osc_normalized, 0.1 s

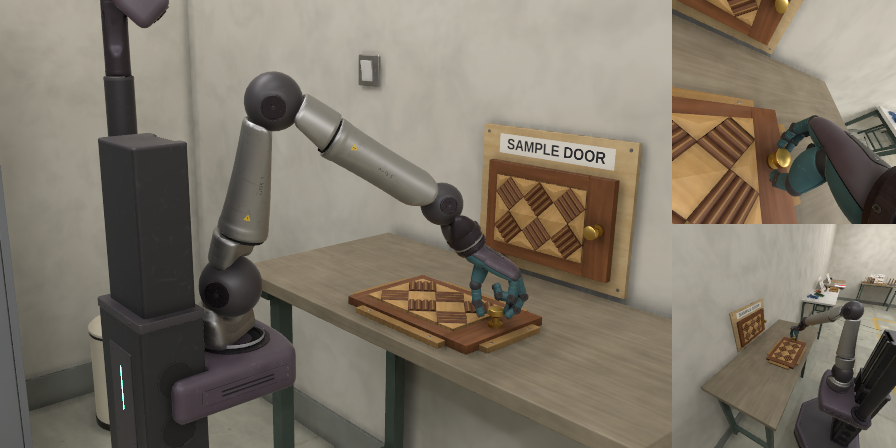R 459 -288 851, -2 0 -100, 81 -59 -2, 35, tips 15 22 125, 23 72 125, 6 72 125, -10 40 66, -21 39 59. Base. Camera -620 -1150 1377, 61 75 -26, 78 -63 0

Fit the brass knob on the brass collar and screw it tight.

[0.000, 0.000, 0.000, 0.001, -0.002, 0.210, 0.26, 0.000, 0.000, 0.000, 0.000, 0.000, 0.000, 0.000, 0.000, 0.000, 0.000, 0.000, 0.000, 0.000, 0.000, 0.000, 0.000, 0.000, 0.000]
